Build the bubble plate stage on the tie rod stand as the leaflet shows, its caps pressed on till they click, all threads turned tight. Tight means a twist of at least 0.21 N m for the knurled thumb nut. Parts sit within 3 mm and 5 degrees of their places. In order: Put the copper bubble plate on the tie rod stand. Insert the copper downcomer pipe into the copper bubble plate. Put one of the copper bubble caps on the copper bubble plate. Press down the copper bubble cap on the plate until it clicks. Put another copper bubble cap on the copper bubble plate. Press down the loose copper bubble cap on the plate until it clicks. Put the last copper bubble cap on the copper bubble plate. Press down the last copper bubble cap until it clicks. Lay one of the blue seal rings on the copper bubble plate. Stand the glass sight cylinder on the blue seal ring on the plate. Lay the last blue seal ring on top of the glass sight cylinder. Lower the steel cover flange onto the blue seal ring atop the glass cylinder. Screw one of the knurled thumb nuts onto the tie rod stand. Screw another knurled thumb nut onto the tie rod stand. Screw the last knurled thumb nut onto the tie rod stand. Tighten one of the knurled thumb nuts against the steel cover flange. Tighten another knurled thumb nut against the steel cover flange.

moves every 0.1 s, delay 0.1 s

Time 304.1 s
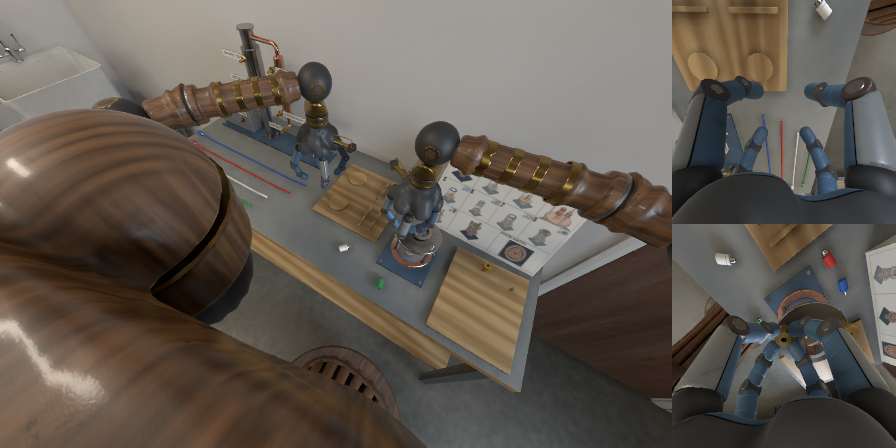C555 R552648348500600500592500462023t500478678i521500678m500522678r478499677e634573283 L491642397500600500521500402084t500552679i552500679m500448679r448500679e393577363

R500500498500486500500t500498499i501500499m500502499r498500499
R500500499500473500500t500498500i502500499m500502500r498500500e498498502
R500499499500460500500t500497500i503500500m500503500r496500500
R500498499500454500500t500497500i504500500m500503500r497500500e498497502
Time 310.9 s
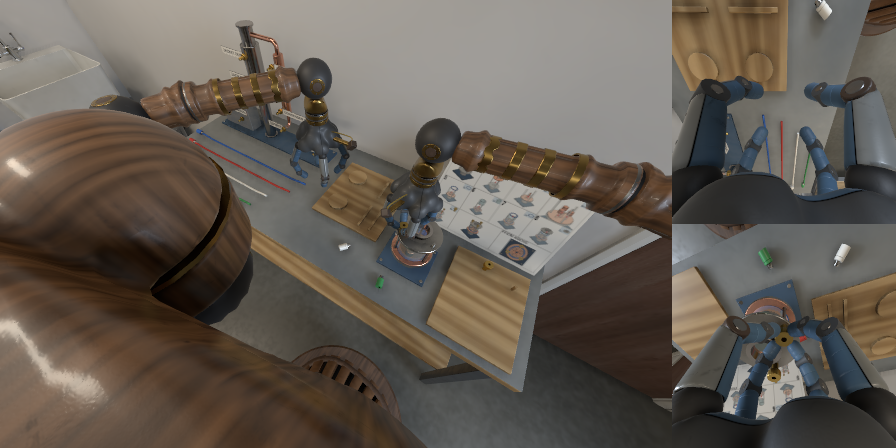C555 R552648348500600500529500596022t500479677i521499678m500521677r479500677e634570284 L491642397500600500521500402084t500552679i552500679m500448679r448500679e393577363

R500500498500547500500e500503500
R500499498500547500500
R500499498500547500500r511498495e500504500
R500499498500547500500
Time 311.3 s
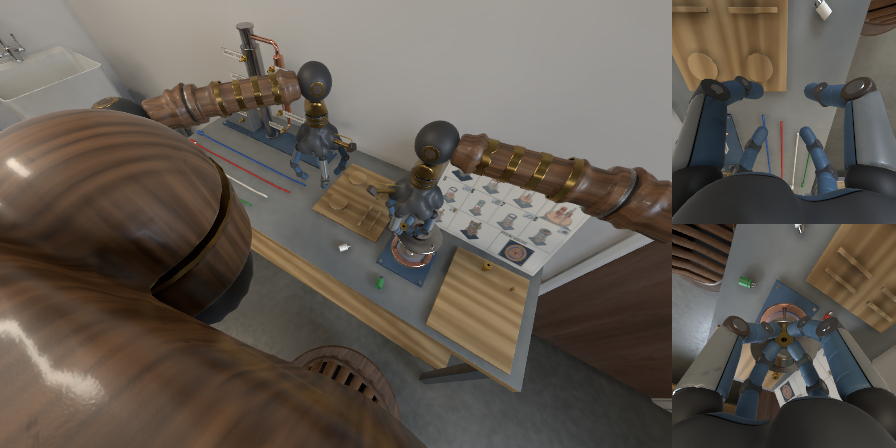C555 R552648348500600499580500560022t500479677i521499678m500521677r479500677e634571284 L491642397500600500521500402084t500552679i552500679m500448679r448500679e393577363

R500499498500547500500e500504500
R500499498500547500500
R500499498500546500500e498505501
R500500498500542500500
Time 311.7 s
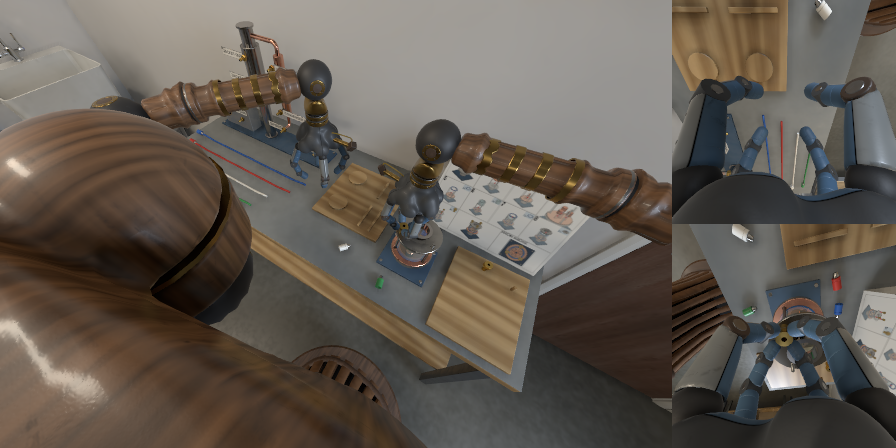C555 R552648348500600499599500483022t500479678i521499678m500521677r479500678e634573283 L491642397500600500521500402084t500552679i552500679m500448679r448500679e393577363

R500500498500525500500
hold
hold
Ri488500494m499490495r510498495
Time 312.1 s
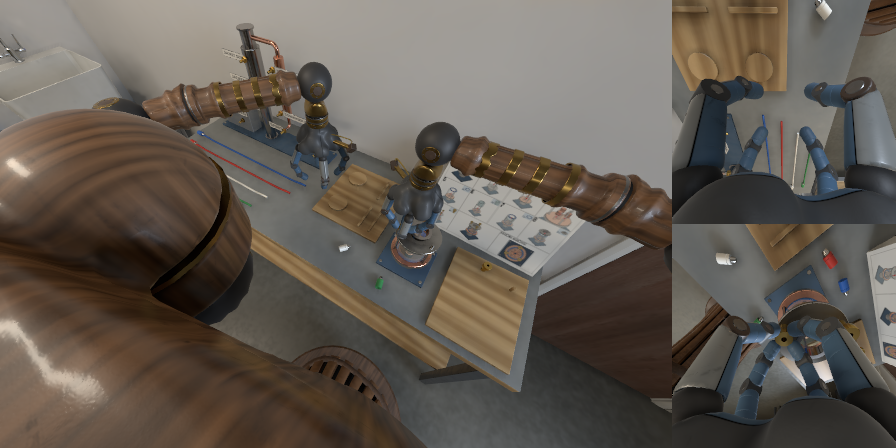C555 R552648348499600499592500462022t500479678i521499678m500521677r479500678e634575283 L491642397500600500521500402084t500552679i552500679m500448679r448500679e393578363

Rt500504498i494500497m500495498r505499498
R500499498501497500500t500499500i500499500m501500500r500501500
R500499498500492500500i501500500m500501500r499500500e498498502
R500500499500486500500t500498500i501500500m500502500r498500500
R500500499500473500500t500498500i502500500m500502500r498500500e497497503
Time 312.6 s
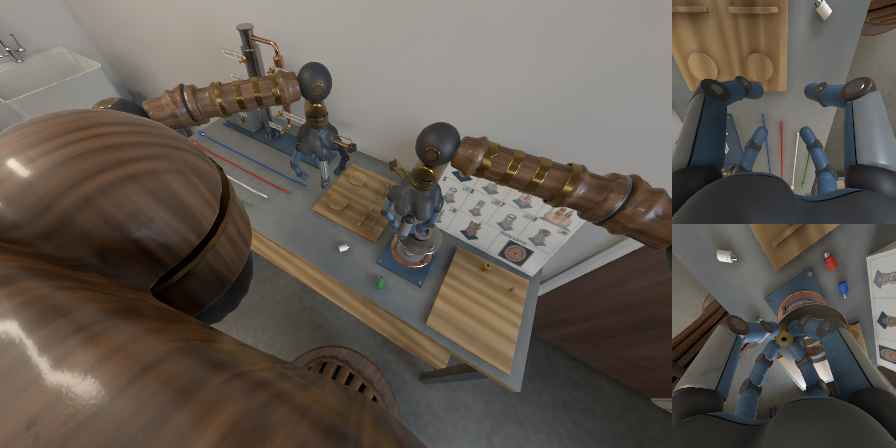C555 R552648348500600499595500470025t500477678i523499678m500522678r478499678e634574283 L491642397500600500521500402084t500552679i552500679m500448679r448500679e393578363

R500499498500460500500t500497500i503500500m500503500r497500500
R500498499500454500500t500496500i506500500m500505500r495500500e500495501
R501499499500453500500t500496500r495500500
R501499498500454500500t500497501m500504501r496501501e499498501
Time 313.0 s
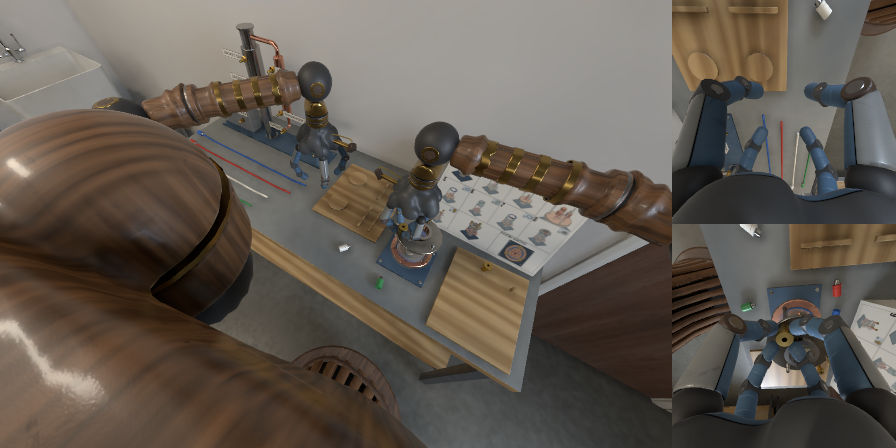C555 R552648348500600499598500522031t500474678i526499678m500525678r475499678e634571284 L491642397500600500521500402084t500552679i552500679m500448679r448500679e393577363

R500499498500454501500t500498501r497501501
R500499498500453500500m500502501e499498501
R500499499500453500500
R500499499500454500500i500501500e498497502
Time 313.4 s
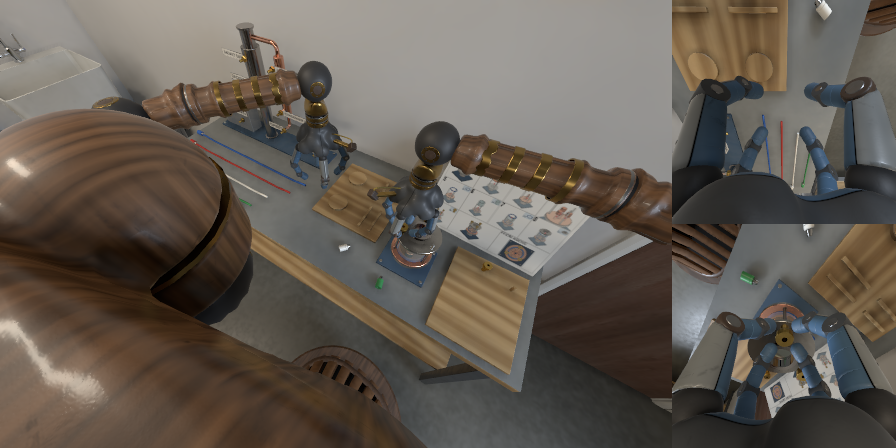C555 R552648348501600500551500586039t500471679i529499678m500529679r471500679e634570284 L491642397500600500521500402084t500552679i552500679m500448679r448500679e393577363

R500500498500454500500
R500499498500453500500e498497502
R500499499500453500500
R500498499500454500500e499498501
